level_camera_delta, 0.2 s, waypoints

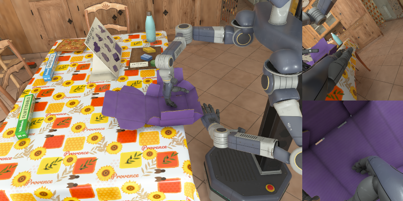R 88 782 981, 70 69 20, -66 73 -20, 85, tips 15 -4 125, 20 96 126, 4 97 126, -12 98 122, -28 98 106. L 225 880 874, -3 87 49, 7 49 -87, 30, tips 55 -104 74, 27 -144 97, 4 -154 102, -18 -145 97, -40 -123 85. Base. Camera 1593, -5 62 78, 100 8 0

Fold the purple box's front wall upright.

R504510503502500495511t500500500i501516495m500510500r500500500l500501500 L480480500498497501501t500501501i500500500m500499499r500500501l500500500 B500500500
